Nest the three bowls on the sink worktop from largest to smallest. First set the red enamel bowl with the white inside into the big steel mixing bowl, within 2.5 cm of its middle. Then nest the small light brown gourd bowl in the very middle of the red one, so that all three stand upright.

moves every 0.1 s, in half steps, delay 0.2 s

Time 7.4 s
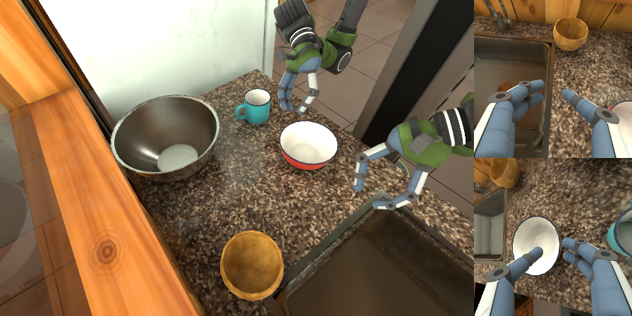C553 R532607374483581443443539572030t500476645i512522647m488522647e582625461 L558602307446574460440500580027t500523645i512478646m488478646e641620361

Re482522486 Le485520485
Re484520487 Le487516486
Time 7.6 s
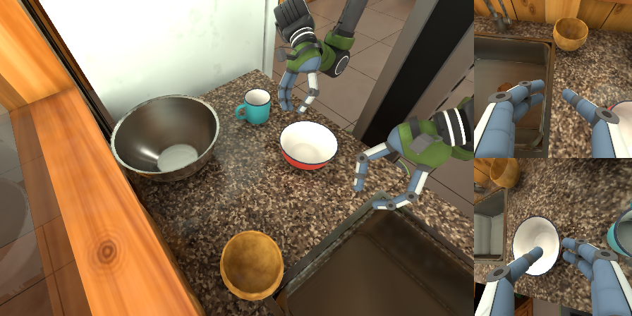C553 R532607374483581443443539572030t500476645i512522647m488522647e581627460 L558602307446574460440500580027t500523645i512478646m488478646e640622359

R501500503e486516488 Le488514489
Re487514491
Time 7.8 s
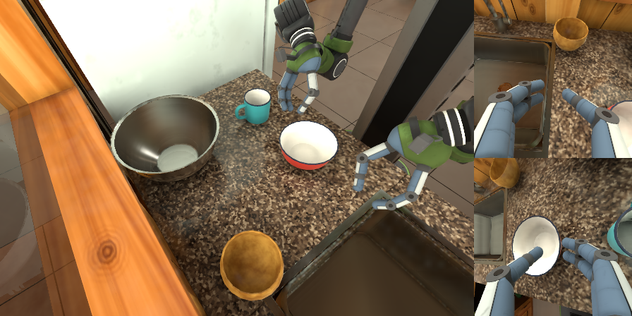C553 R532607374483581443443539572030t500476645i512522647m488522647e579629458 L558602307446574460440500580027t500523645i512478646m488478646e638624358

L501500503
Re492508494 Le494508495
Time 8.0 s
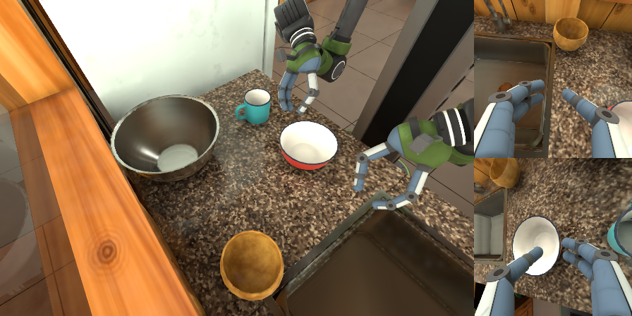C553 R532607374483581443443539572030t500476645i512522647m488522647e578631457 L558602307446574460440500580027t500523645i512478646m488478646e637625357

hold
hold
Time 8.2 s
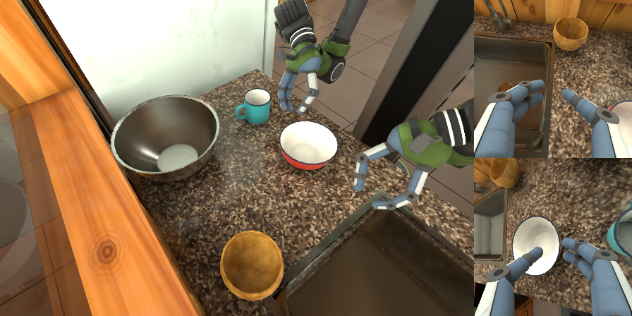C553 R532607374483581443443539572030t500476645i512522647m488522647e577632457 L558602307446574460440500580027t500523645i512478646m488478646e637626356

hold
hold
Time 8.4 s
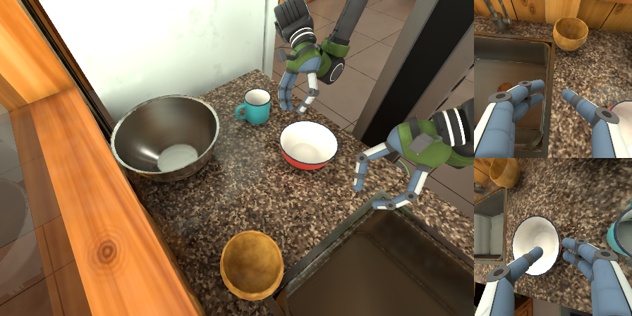C553 R532607374483581443443539572030t500476645i512522647m488522647e577632456 L558602307446574460440500580027t500523645i512478646m488478646e636627356

R498520495
R496542487
R496560482
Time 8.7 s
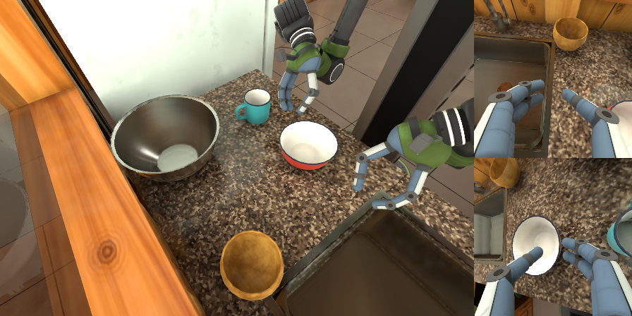C553 R532607374483581443443539572030t500476645i512522647m488522647e577632456 L558602307446574460440500580027t500523645i512478646m488478646e636627356

R494564481
R495558484
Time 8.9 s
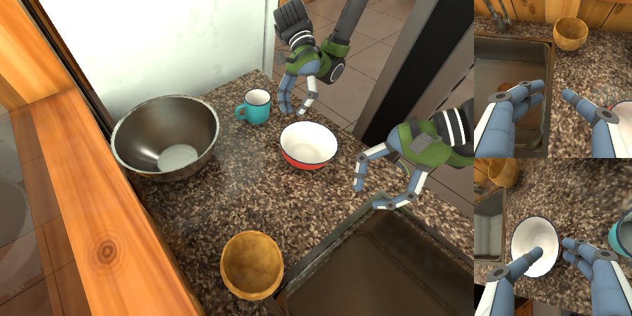C553 R532610373483581443443539572030t500476645i512522647m488522647e578633457 L558602307446574460440500580027t500523645i512478646m488478646e636627356

R496548487
R497532492
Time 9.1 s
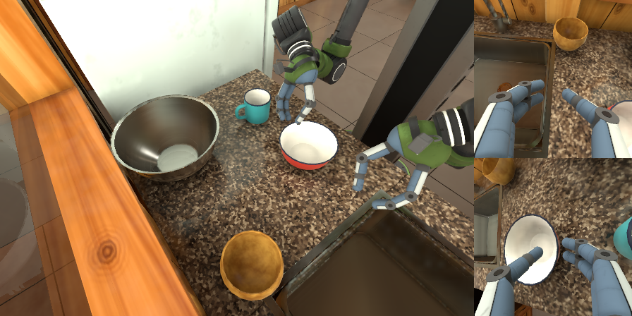C553 R531615371484581443443539572030t500476645i512522647m488522647e580634459 L558602307446574460440500580027t500523645i512478646m488478646e636627356

R500522496
hold
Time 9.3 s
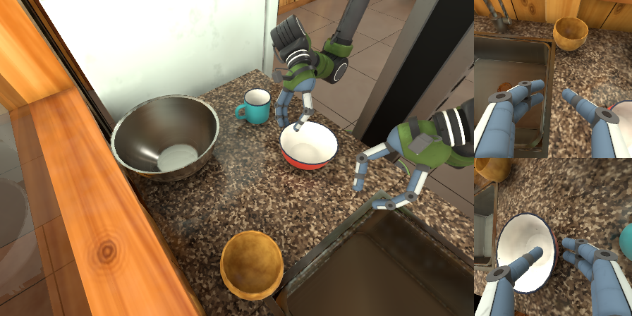C553 R531620370484581443443539572030t500476645i512522647m488522647e582634460 L558602307446574460440500580027t500523645i512478646m488478646e636627356

hold
hold
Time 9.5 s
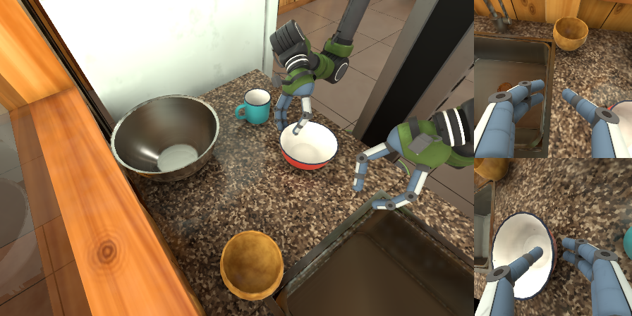C553 R531622370483581443443539572030t500476645i512522647m488522647e582634460 L558602307446574460440500580027t500523645i512478646m488478646e636627356

hold
Rt500504500i500495500m500495500
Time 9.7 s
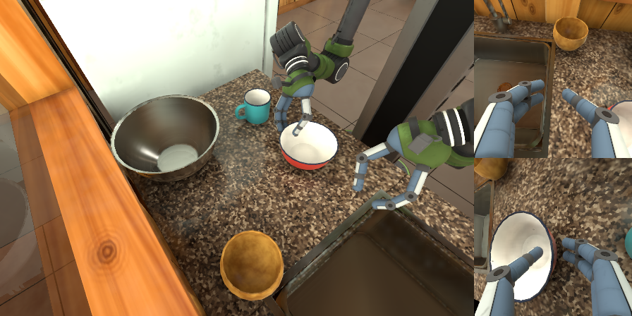C553 R531623369483581443443539572030t500476645i512522647m488522647e583635461 L558602307446574460440500580027t500523645i512478646m488478646e636627356

hold
Rt500504500i500495500m500495500
Rt500504500i500495500m500495500
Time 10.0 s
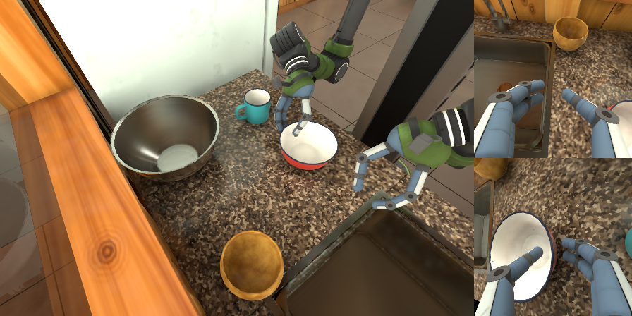C553 R531623369483581443443539572029t500476645i512522647m488522647e583635460 L558602307446574460440500580027t500523645i512478646m488478646e636627356

Rt500504500i500495500m500495500
Rt500504500i500495500m500495500
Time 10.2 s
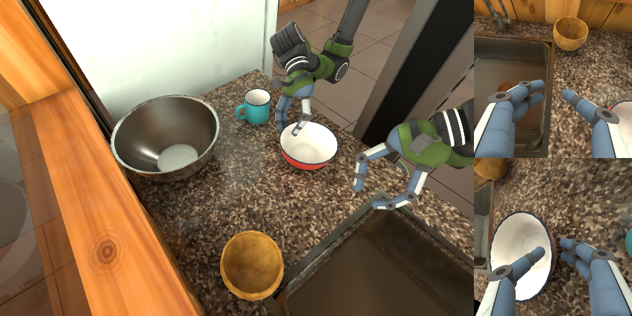C553 R531623369483581443443539572022t500479645i512518647m488518647e583635461 L558602307446574460440500580027t500523645i512478646m488478646e636627356

Rt500504500i500494500m500494500
Rt500504500i500494500m500494500
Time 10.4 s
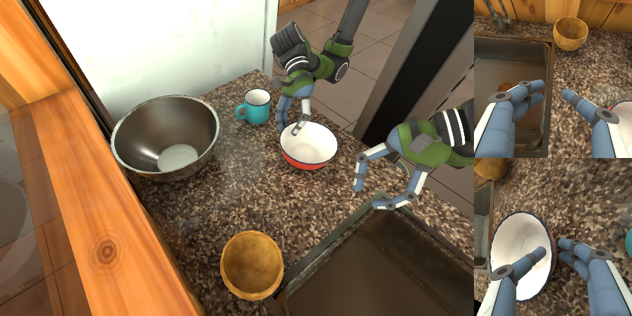C553 R531623369483581443443539572017t500482645i512516647m488516647e583635460 L558602307446574460440500580027t500523645i512478646m488478646e636627356

Rt500504500i500494500m500494500
Rt500504500i500494500m500494500
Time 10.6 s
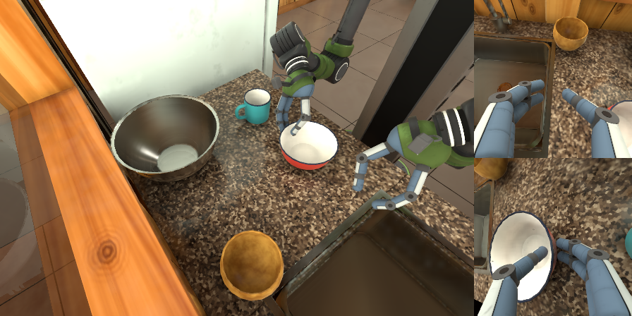C553 R531623369483581443443539572012t500484645i512513647m488513647e583635460 L558602307446574460440500580027t500523645i512478646m488478646e636627356

Rt500504500i500494499m500495499
Rt500504500i500496499
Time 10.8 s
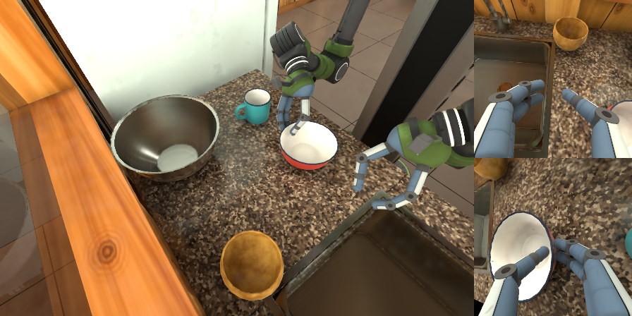C553 R531623369483581443443539572006t500486645i512510647m488509647e583635460 L558602307446574460440500580027t500523645i512478646m488478646e636627356

Rt500501500i500498499m500498499
Rt500509495i500492496m500492496
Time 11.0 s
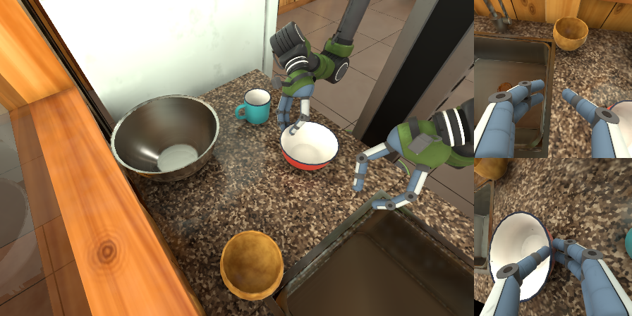C553 R531623369483581443443539572001t500488645i512507647m488507647e583635461 L558602307446574460440500580027t500523645i512478646m488478646e636627356

Rt500518490i500484492m500485492
Rt500524485i500479489m500480489
Rt500523487
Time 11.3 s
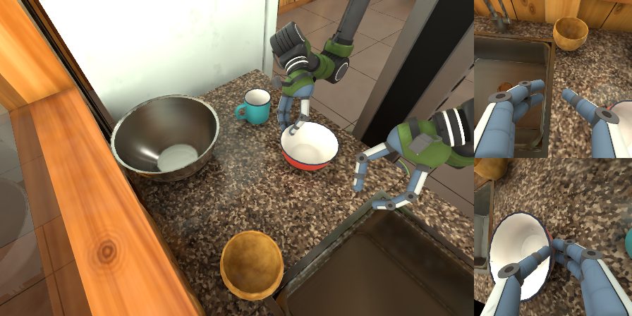C553 R531623369483581443443539572000t500489645i512506647m488506647e583635461 L558602307446574460440500580027t500523645i512478646m488478646e636627356

Ri500481490
R502494501t500522488
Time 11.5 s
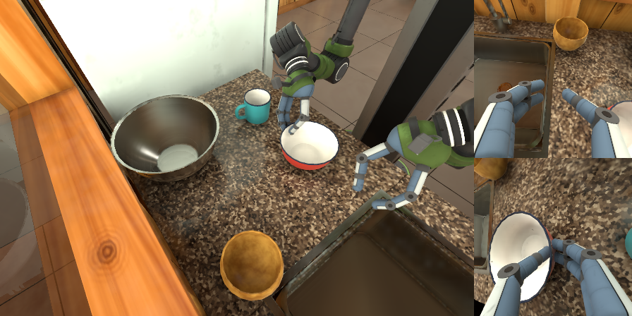C553 R531623369483581443443539572000t500491644i512505646m488505646e583635461 L558602307446574460440500580027t500523645i512478646m488478646e636627356

R499480502
R497458501
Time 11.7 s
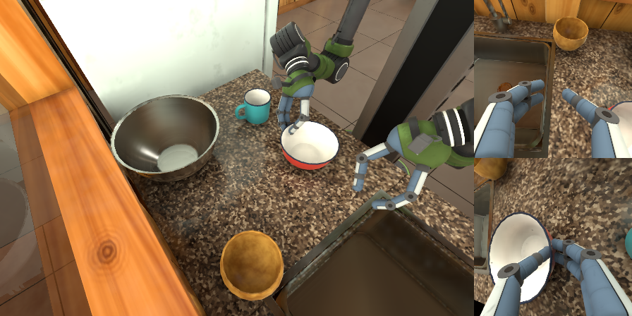C553 R531623369483581443443539572000t500491644i512505646m488505646e583635461 L558602307446574460440500580027t500523645i512478646m488478646e636627356

R490430502502500501500
R482406500504500502500
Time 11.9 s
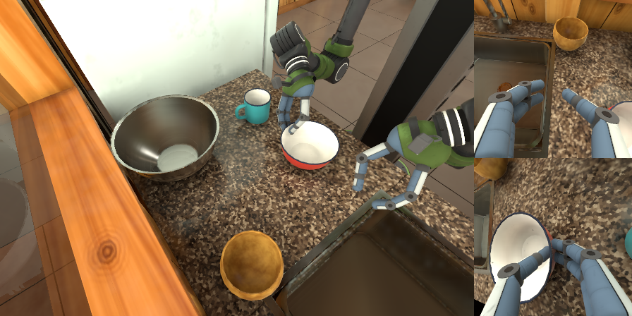C553 R531622369483581443443539572000t500491644i512505646m488505646e582634460 L558602307446574460440500580027t500523645i512478646m488478646e636627356

R462390499504500505500
R445384497506502505500
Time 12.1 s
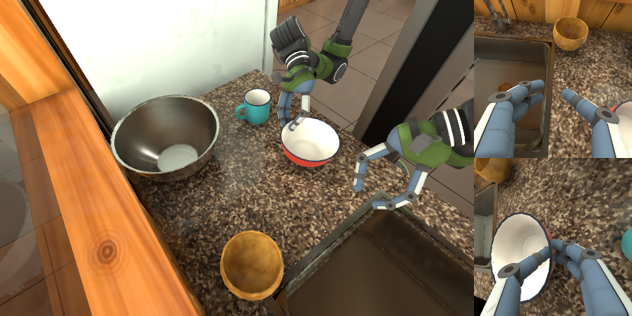C553 R530617369483581444443539572000t500491644i512505646m488505646e580633458 L558602307446574460440500580027t500523645i512478646m488478646e636627356

R428386496506502505500
R415394494508504506500
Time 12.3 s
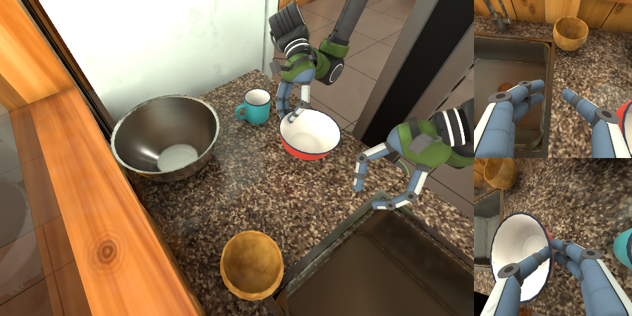C553 R528609369482581445442537573000t500491644i512505646m488505646e574631453 L558602307446574460440500580027t500523645i512478646m488478646e636627356

R402406494510504507500
R391416493510504507500
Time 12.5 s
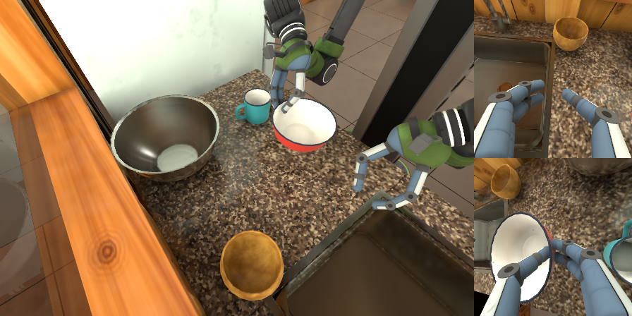C553 R522600369481582447442534574000t500491644i512505646m488505646e565626447 L558602307446574460440500580027t500523645i512478646m488478646e636627356

R382428493510502507500
R376438492510502507500
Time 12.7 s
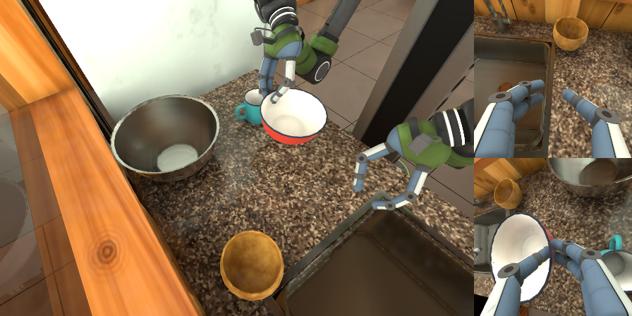C553 R514592368478583449442531575000t500491644i512505646m488505646e557620442 L558602307446574460440500580027t500523645i512478646m488478646e636627356

R372450490509502509500
R371458492509504509500
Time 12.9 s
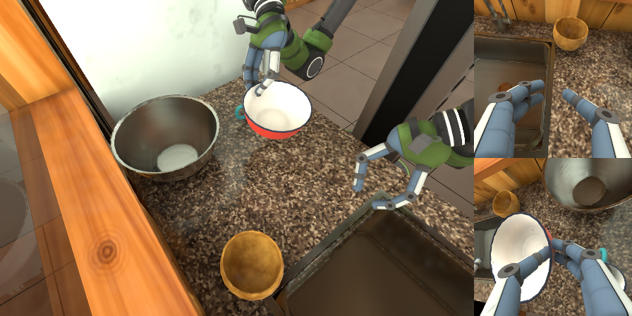C553 R504586367477584452442528577000t500491644i512505646m488505646e549613438 L558602307446574460440500580027t500523645i512478646m488478646e636627356

R370468491509504509500
R367476492509504509500
